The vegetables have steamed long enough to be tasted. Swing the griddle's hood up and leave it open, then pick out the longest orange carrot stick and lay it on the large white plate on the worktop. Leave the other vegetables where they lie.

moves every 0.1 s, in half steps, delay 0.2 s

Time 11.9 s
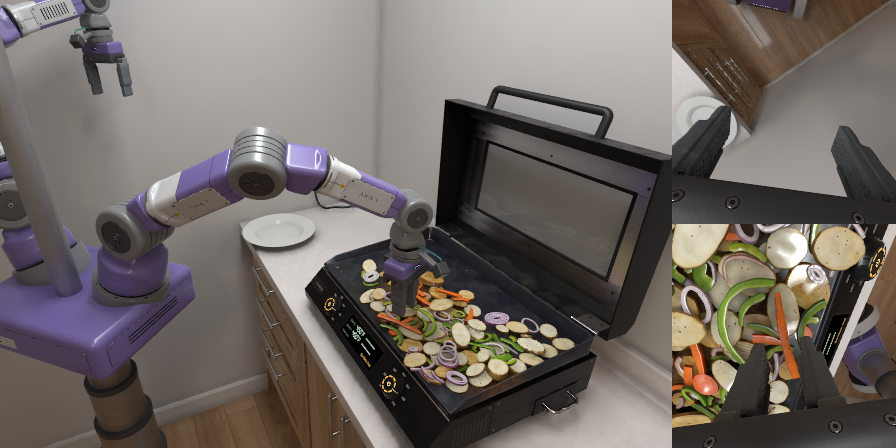C527 R529655444500600500433500426024e463565429 L344557562500600500407500536094e303524504

R498530501
R500514500
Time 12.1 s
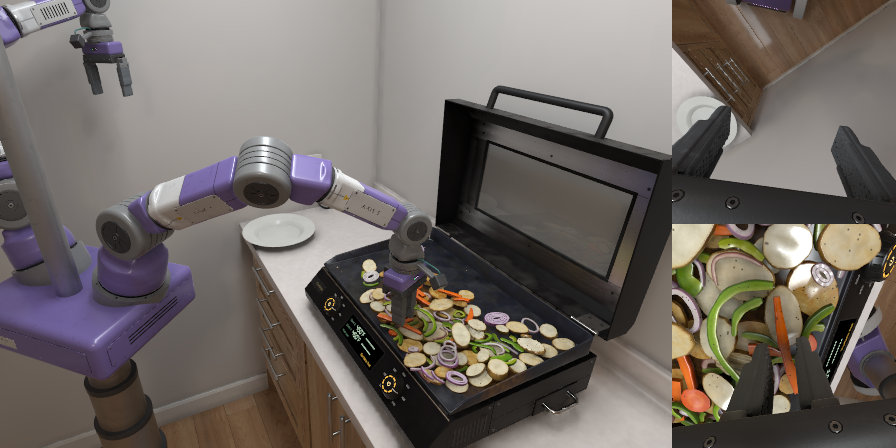C527 R529660444500600500433500426021e464567428 L344557562500600500407500536094e303524504

R500504500
hold
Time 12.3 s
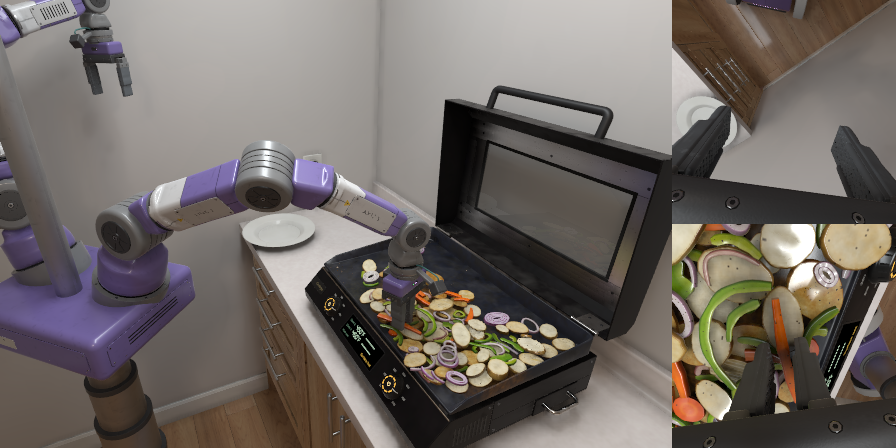C527 R529662444500600500433500426021e465568428 L344557562500600500407500536094e303524504

hold
R500500500500500500497
R500500500500500500496
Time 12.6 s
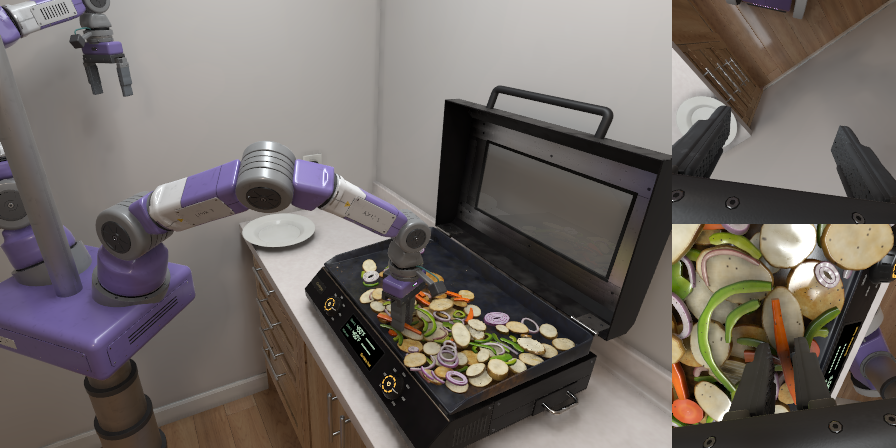C527 R529662444500600500433500426021e465568428 L343557562500600500407500536094e303524504

hold
hold
R500500500500500500497
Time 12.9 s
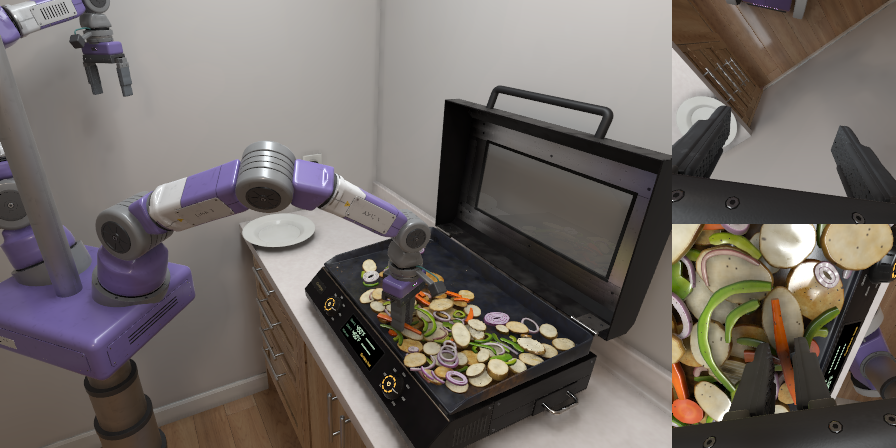C527 R529662444500600500433500426017e465568428 L344557562500600500407500536094e303524504

hold
R502500501500500500497
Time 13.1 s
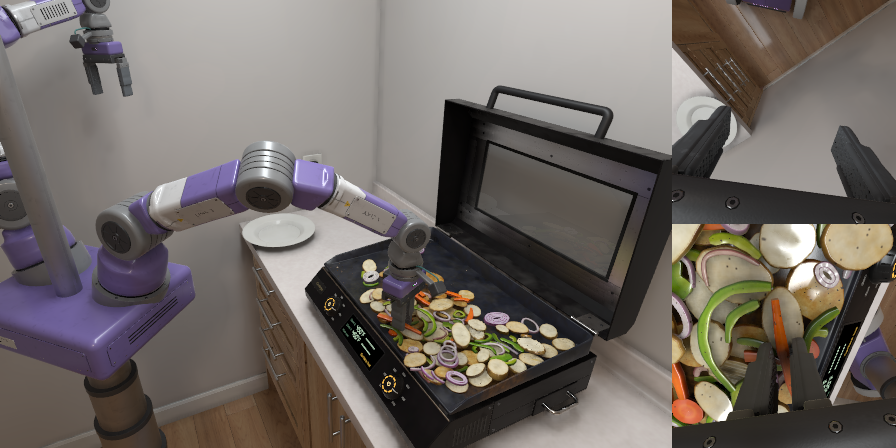C527 R529662444500600500433500426014e465568428 L344557562500600500407500536094e303524504

hold
R500500500500500500497
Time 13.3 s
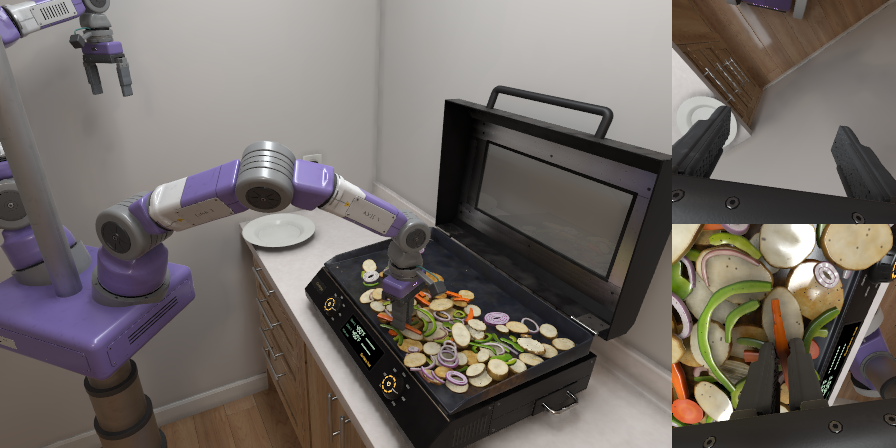C527 R529662444500600500433500426011e465568428 L344557562500600500407500536094e303524504

hold
R500496500
